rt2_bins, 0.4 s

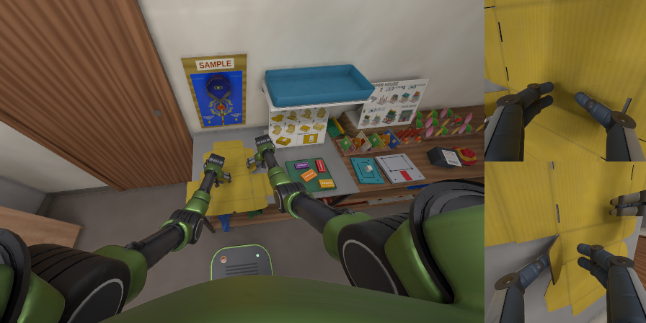R 619 -127 845, -1 47 -88, -2 88 47, 36, tips 0 -27 146, 12 26 147, -12 26 147. L 551 55 806, 2 -40 -92, -2 92 -40, 31, tips 0 23 143, 12 -25 147, -12 -25 147. Base. Head -6 57. Camera 98 -9 1725, 54 -5 -84, -10 -99 0

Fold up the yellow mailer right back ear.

0 128 179 124 128 128 128 183 128 128 128 128 128 128 128 128 128 128 128 128 128 128 128 118 128 128 128 128 128 128 128 128 128 128 128 128 128 128
